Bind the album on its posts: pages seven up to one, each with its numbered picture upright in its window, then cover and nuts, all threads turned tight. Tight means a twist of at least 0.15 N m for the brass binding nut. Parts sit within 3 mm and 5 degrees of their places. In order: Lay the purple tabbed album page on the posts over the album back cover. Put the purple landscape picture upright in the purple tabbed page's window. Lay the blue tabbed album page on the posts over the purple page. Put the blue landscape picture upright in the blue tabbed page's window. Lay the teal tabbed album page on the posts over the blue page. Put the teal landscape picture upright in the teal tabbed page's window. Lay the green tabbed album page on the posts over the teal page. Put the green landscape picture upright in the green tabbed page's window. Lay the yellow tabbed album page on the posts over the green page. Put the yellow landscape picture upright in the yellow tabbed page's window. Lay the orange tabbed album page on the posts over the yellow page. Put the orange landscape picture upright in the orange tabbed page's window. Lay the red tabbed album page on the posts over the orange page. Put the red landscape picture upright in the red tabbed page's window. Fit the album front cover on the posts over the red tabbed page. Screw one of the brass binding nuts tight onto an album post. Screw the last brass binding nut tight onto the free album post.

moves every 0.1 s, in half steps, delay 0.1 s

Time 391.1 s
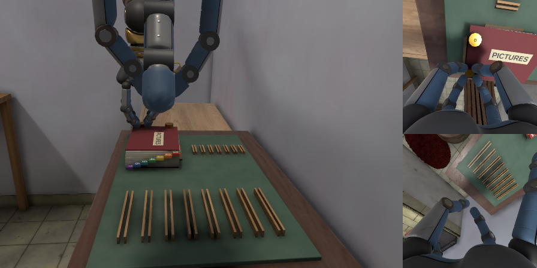C520 R483513336500600500599500513009t500486679i646500657m500514679r354500658e425416253 L455563454500600500594500465024t500521678i521500679m500477678r478501677e416430529

L498498502500404500500r499500500e495522508
L498498500500404498500t500502501i503500501r500500501
L498498500500404498500t500503501i503500500m500499501r499500501e495520508
L498500502500402500500m500499501
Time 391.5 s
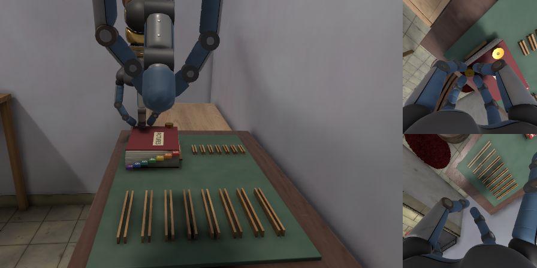C520 R484513336500600500599500513009t500486679i646500657m500514679r354500658e425416253 L455563454500600500593500537029t500524678i524500679m500475678r476501677e414434531

L498500502500402500500m500499501r498499501
L498500500500404500500e493526509
L498498500500404500500
L498498502500402500500e496526504
